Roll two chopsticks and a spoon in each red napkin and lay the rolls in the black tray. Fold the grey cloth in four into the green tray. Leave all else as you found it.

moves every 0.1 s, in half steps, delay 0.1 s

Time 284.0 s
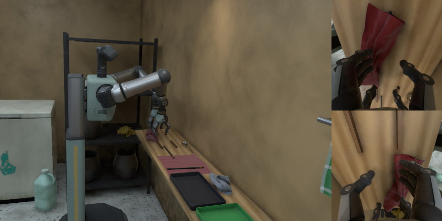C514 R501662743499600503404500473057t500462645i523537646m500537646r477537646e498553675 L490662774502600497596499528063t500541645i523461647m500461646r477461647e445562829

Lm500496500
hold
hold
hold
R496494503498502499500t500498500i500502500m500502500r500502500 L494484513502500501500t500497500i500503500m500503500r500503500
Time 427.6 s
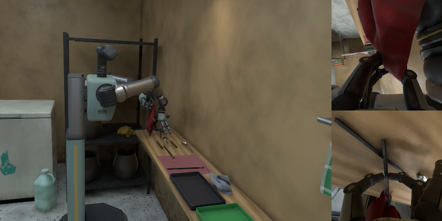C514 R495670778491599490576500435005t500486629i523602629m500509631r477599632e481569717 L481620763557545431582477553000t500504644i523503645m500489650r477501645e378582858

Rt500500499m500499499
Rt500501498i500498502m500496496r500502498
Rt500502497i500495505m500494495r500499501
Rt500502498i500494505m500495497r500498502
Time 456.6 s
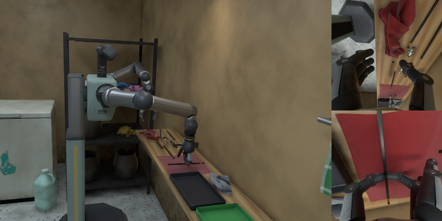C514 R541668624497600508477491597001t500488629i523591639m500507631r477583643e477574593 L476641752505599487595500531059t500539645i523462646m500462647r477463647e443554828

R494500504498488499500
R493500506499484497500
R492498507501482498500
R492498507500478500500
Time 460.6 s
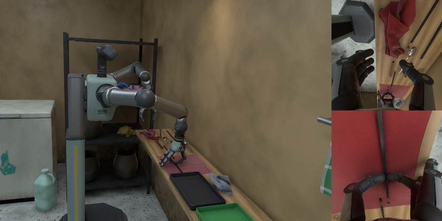C514 R526675635492600497405491469003t500487629i523591639m500508631r477583643e479573596 L475641752505599487595500531059t500539645i523462646m500462647r477463647e443554827

Ri500509493r500512492
Rt500498500i500507494r500506495
Rr500504497
Ri500502498r500505496
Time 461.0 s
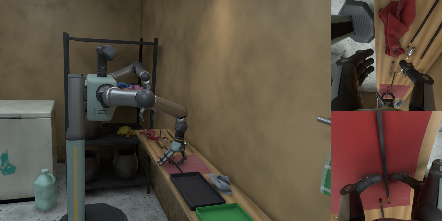C514 R526675635492600497405491469017t500481629i523600631m500516631r477598633e479573596 L476641752505599487595500531059t500539645i523462646m500462647r477463647e443554827

Ri500504497
Rm500500499
Ri500502498r500501499
Ri500501499
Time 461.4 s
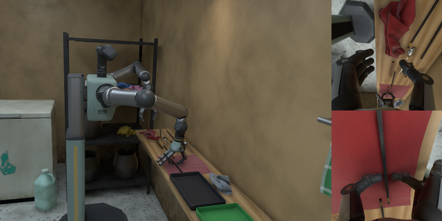C514 R526675635492600497405491469017t500481629i523602630m500517631r477601630e479573596 L476641752505599487595500531059t500539645i523462646m500462647r477463647e443554827

Rr500502498
hold
R499494502
R499486502
R497480501
R496478500
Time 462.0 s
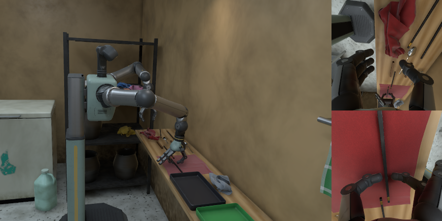C514 R526673635492600497405491469017t500481629i523603629m500517630r477601631e479572596 L476641752505599487595500531059t500539645i523462646m500462647r477463647e443554827

R497480505
R497484512
R493488528
R491490547
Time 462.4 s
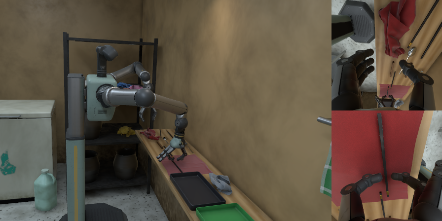C514 R525669637492600497405491469017t500481629i523603629m500517630r477601631e479571596 L476641752505599487595500531059t500539645i523462646m500462647r477463647e443554827

R488490563e524480529
R486490577
R483492587
R481494591
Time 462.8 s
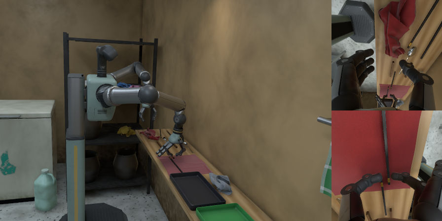C514 R523666652492600497405491469017t500481629i523603629m500517630r477601631e485567604 L475641752505599487595500531059t500539645i523462646m500462647r477463647e443554827

R481494591
R483494587e534484558
R486494577
R488496563
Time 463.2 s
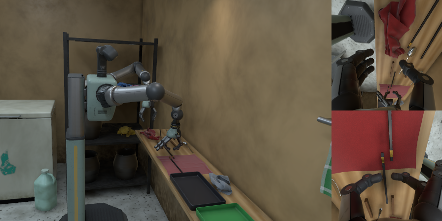C514 R520665670492600497405491469017t500481629i523603629m500517630r477601631e492565614 L476641752505599487595500531059t500539645i523462646m500462647r477463647e443554827

R491498542
R495500515
hold
R498500499
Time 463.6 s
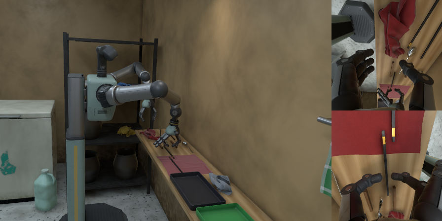C514 R518665679492600497405491469017t500481629i523603629m500517630r477601631e495564620 L476641752505599487595500531059t500539645i523462646m500462647r477463647e443554827

hold
R497508507
R494522517
R492532523
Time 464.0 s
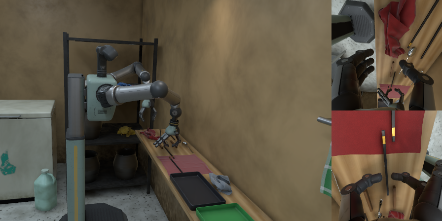C514 R518665680492600497405491469017t500481629i523603629m500517630r477601631e495564620 L475641752505599487595500531059t500539645i523462646m500462647r477463647e443554827

R491536520
R491534514
R495530506
R497520501
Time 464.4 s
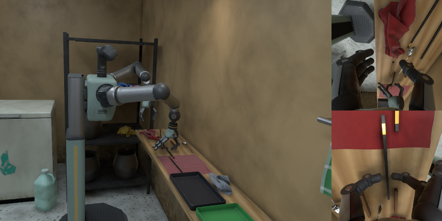C514 R517672684492600497405491469017t500481629i523603629m500517630r477601631e498568625 L476641752505599487595500531059t500539645i523462646m500462647r477463647e443554827

R498514499
R498508499
R498506499
hold
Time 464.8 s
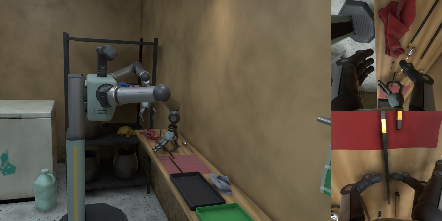C514 R517676684492600497405491469017t500481629i523603629m500517630r477601631e499570625 L475641752505599487595500531059t500539645i523462646m500462647r477463647e443554827

hold
Rt500502500m500498500r500502498
Rt500505500m500495500
hold
Rt500504500m500495500
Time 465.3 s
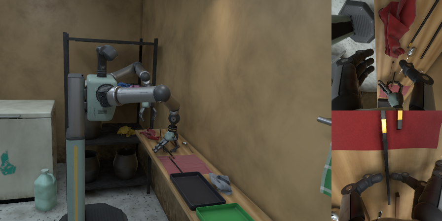C514 R517676684492600497405491469012t500484629i523603629m500514630r477600631e499570625 L475641752505599487595500531059t500539645i523462646m500462647r477463647e443554827

Rt500504500m500495500
Rm500495500
Rt500504500m500495500
Rt500500499m500499499
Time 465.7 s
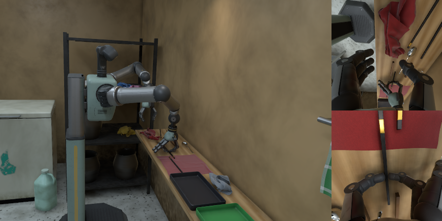C514 R517676684492600497405491469004t500487629i523603629m500509631r477600631e499570625 L475641752505599487595500531059t500539645i523462646m500462647r477463647e443554827

Rt500501498i500497503m500497497r500501499
Rt500502498i500494505m500496497r500497503
Rt500503498i500494505m500495497r500495504
Ri500494505m500496498r500494504
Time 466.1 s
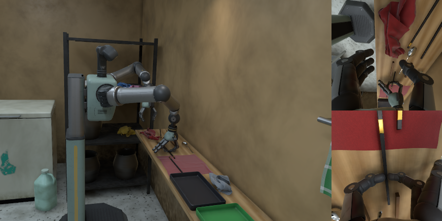C514 R517676684492600497405491469003t500488629i523600631m500508630r477599632e499570625 L475641752505599487595500531059t500539645i523462646m500462647r477463647e443554827

Ri500494505r500495504
Ri500494505r500494504
Ri500496503r500494504
Rr500497502
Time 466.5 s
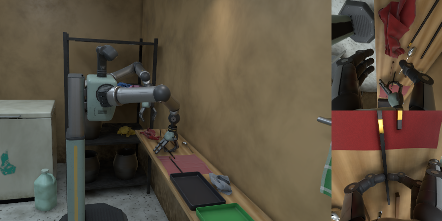C514 R517676684492600497405491469002t500488629i523593637m500508630r477592638e499570625 L475641752505599487595500531059t500539645i523462646m500462647r477463647e443554827

Rr500497502
hold
R498502499
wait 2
R498496499
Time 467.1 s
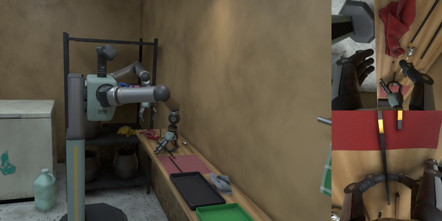C514 R517676684492600497405491469002t500488629i523591638m500508630r477588641e499570625 L475641752505599487595500531059t500539645i523462646m500462647r477463647e443554827

R498488499
R497482501m500496499
R497480501
R497480501e496482503
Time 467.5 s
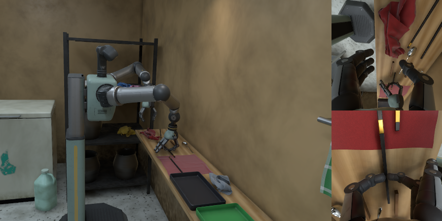C514 R517673684492600497405491469001t500488628i523591638m500507630r477587641e498569624 L475641752505599487595500531059t500539645i523462646m500462647r477463647e443554827

R498480499t500503499
hold
hold
hold
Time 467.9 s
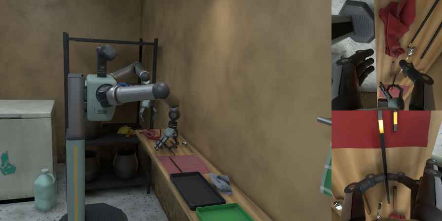C514 R517670684492600497405491469001t500488629i523591638m500507631r477587641e497566624 L475641752505599487595500531059t500539645i523462646m500462647r477463647e443554827

R499500502m500495497
R499500497
R507500477
R515500454
R523500438
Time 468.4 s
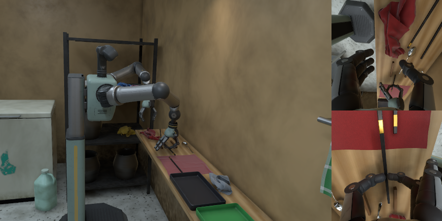C514 R518669681492600497405491469001t500488629i523591638m500507630r477587641e496566620 L475641752505599487595500531059t500539645i523462646m500462647r477463647e443554827

R525500428
R529500421
R530500417e473498459
R532500413
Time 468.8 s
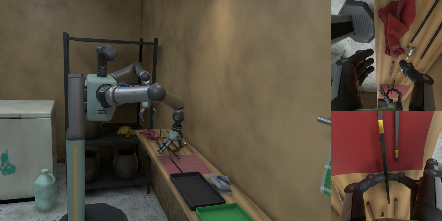C514 R523669666492600498405491469001t500488629i523591638m500507630r477587641e492567613 L475641752505599487595500531059t500539645i523462646m500462647r477463647e443554827

R530498419
R523500427
R522502435
R517508446
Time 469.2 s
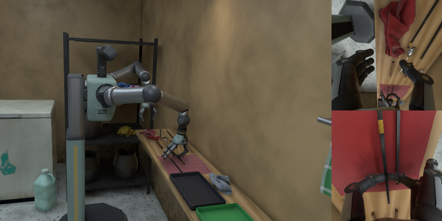C514 R531669647491600498405491469001t500488629i523591638m500507630r477587641e485569603 L476641752505599487595500531059t500539645i523462646m500462647r477463647e443554828

R511516459
R507520477
R503522488
R499518497
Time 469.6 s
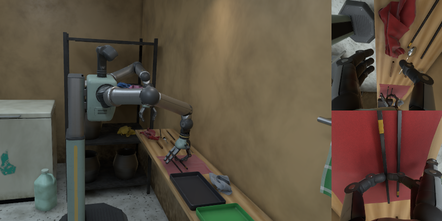C514 R533672639491600498405491469001t500488629i523591638m500507630r477587641e484570602 L476641752505599487595500531059t500539645i523462646m500462647r477463647e443554828

R497512501m500496498e503516499
R497506501t500501499m500499499e501512498
Rt500499500m500501500
hold
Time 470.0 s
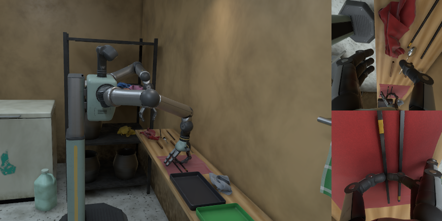C514 R534675638491600497405491469001t500488629i523591638m500507630r477587641e485573602 L475641752505599487595500531059t500539645i523462646m500462647r477463647e443554827

Rt500498500m500501500
Rt500496500i500504497m500505500r500506496
Rt500493500i500506495m500508500r500510493
Rt500495500i500508493r500510493
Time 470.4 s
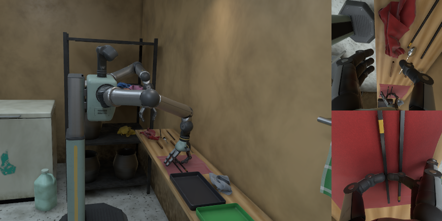C514 R534675638492600497405491469007t500486629i523593637m500510630r477590639e485573602 L475641752505599487595500531059t500539645i523462646m500462647r477463647e443554827

Ri500507494r500508493
Ri500507494m500502500r500506494
hold
Ri500506495r500502498
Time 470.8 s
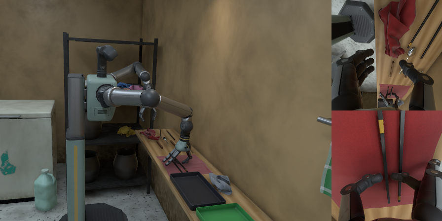C514 R534675638492600497405491469016t500482629i523597634m500516630r477597634e485573602 L476641752505599487595500531059t500539645i523462646m500462647r477463647e443554827

Ri500506495
Ri500504496
Ri500502498
R497498501
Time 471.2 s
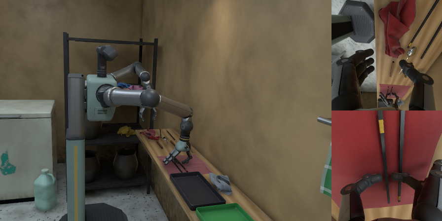C514 R534675638492600497405491469017t500482629i523601630m500516630r477596635e485573602 L476641752505599487595500531059t500539645i523462646m500462647r477463647e443554827

R497490501i500501499
R497480501
R497474501
R499472502
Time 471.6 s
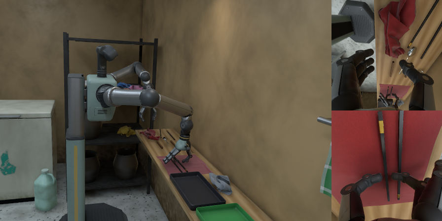C514 R534672638492600497405491469017t500481629i523602630m500516630r477595635e484572601 L476641752505599487595500531059t500539645i523462646m500462647r477463647e443554827

R496474509
R493478519
R491480538
R488480554
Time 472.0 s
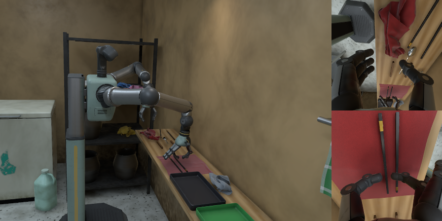C514 R533666641492600497405491469017t500481629i523602629m500516630r477595635e484569602 L475641752505599487595500531059t500539645i523462646m500462647r477463647e443554827

R483480569
R480480579e523480535
R479482587e526476543
R478484594
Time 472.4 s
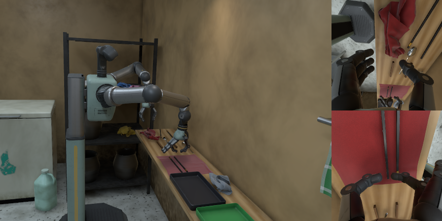C514 R530661657492600497405491469017t500481629i523602629m500516630r477595635e489565610 L476641752505599487595500531059t500539645i523462646m500462647r477463647e443554827

R477488595
R478490594
R478494589e525470565
R478496585e522470566
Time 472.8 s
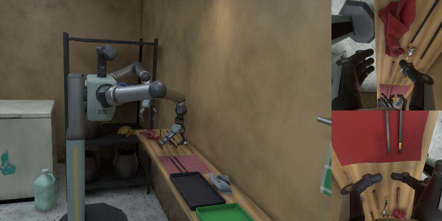C514 R525659678492600497405491469017t500481629i523602629m500516630r477595635e495562623 L476641752505599487595500531059t500539645i523462646m500462647r477463647e443554827

R479498581e521486563
R479502581500502500500
R481504582500506500500
R480506584500506500500
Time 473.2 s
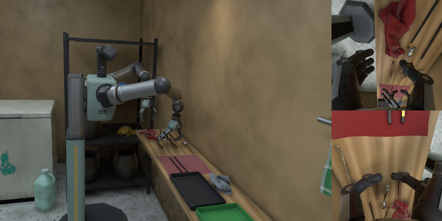C514 R521659694492600497405491470017t500481629i523602629m500516630r477595635e499560633 L475641752505599487595500531059t500539645i523462646m500462647r477463647e443554827

R478508585500508500500
R479508583500508500500t500501500
R479508581501508498500
R480508579501508498500e505504569
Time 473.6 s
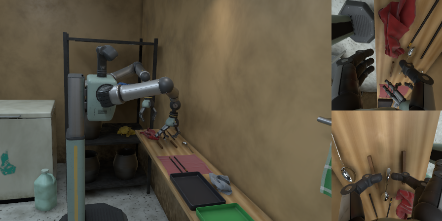C514 R516660715491600497403491476017t500482629i523602629m500516630r477595635e503562653 L475641752505599487595500531059t500539645i523462646m500462647r477463647e443554827

R481508573500508500500e501502567
R482508567500508500500
R483508559500508500500
R487504547501506498500
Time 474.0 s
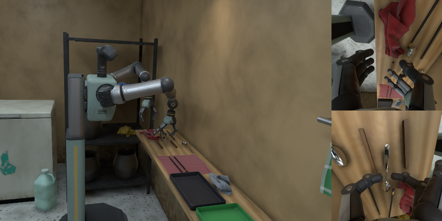C514 R513662730491600497402491481016t500482629i523602629m500516630r477595635e504563664 L475641752505599487595500531059t500539645i523462646m500462647r477463647e443554827

R492504525
hold
hold
R499500497
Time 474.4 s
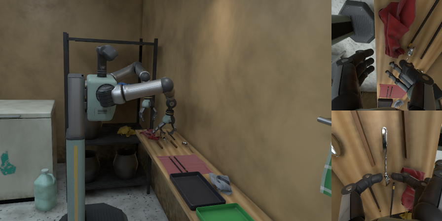C514 R511662736492600497402492484016t500482629i523602629m500516630r477595635e503564670 L475641752505599487595500531059t500539645i523462646m500462647r477463647e443554827

hold
hold
R499518506500504500500r500509492
R498538513500506500500
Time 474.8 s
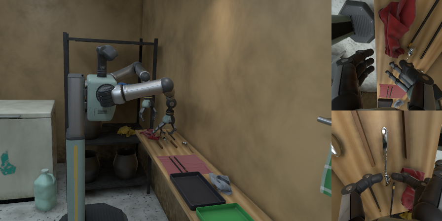C514 R511662736492600498402492484016t500482629i523602629m500516630r477596635e503564670 L475641752505599487595500531059t500539645i523462646m500462647r477463647e443554827

R498548514498506499500
R498548513498506499500r500504496
R497538505500504500500r500503497
R497528501
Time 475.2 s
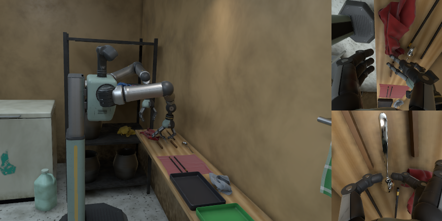C514 R511673739492600497401491489016t500482629i523602629m500516630r477600631e504572675 L475641752505599487595500531059t500539645i523462646m500462647r477463647e443554827

R498518499
R498512499
R498508499
hold
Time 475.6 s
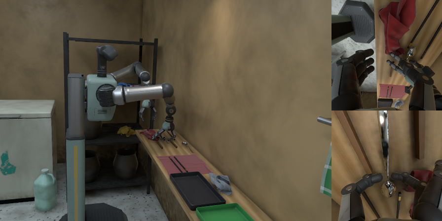C514 R511676739492600497401491489016t500482629i523602629m500516630r477601631e504574675 L475641752505599487595500531059t500539645i523462646m500462647r477463647e443554827

hold
Rt500501500m500498500r500502498
Rt500505500m500495500
hold
R498502499m500495500
Rt500503500m500495500
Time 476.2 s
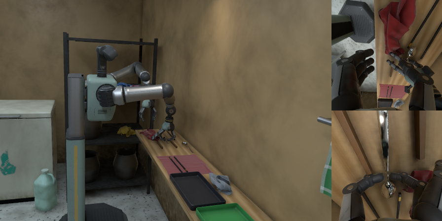C514 R511676739492600497401492489009t500485629i523602629m500513630r477600632e504574675 L475641752505599487595500531059t500539645i523462646m500462647r477463647e443554827

Rt500503500m500495500
Rt500503500m500495500
Rt500504500m500495500
Rt500504500m500495500
